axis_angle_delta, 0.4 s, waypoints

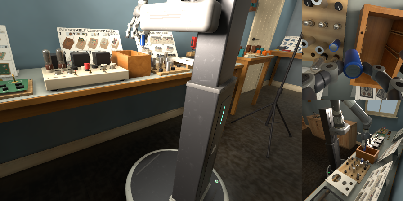R 464 -193 1057, 2 -1 -100, 20 98 -1, 28, tips 0 -27 175, 30 95 176, 0 25 177, -30 94 176. Base. Camera -289 625 1086, 57 -71 -41, -77 -64 4

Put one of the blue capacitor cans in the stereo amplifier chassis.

position: 3.3 14.9 0.0; rotation: 0.00 0.01 1.00 25.5; gripper: 1.3; thumb: 0.0 2.3 -0.9; index: 0.0 0.0 -0.1; middle: 0.0 -3.5 -1.6; ring: 0.0 0.0 0.0
base: 0.0 0.0 0.0
